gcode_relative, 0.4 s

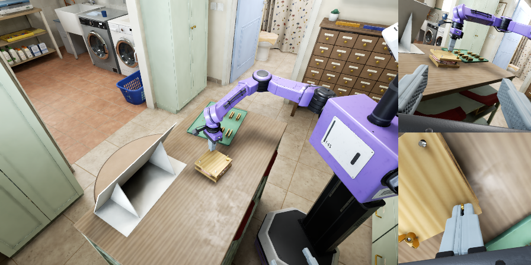R 561 -282 77, 0 1 -100, 34 -94 -1, 2. L 467 284 162, 8 -100 6, -99 -7 13, 94. Base. Camera 771 449 868, -14 -73 -67, -98 20 -1

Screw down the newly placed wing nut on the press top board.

T1 G91 G1 X-0.8 Y-0.2 Z-0.1 A-0.6 B0.0 C-47.9 S0.0
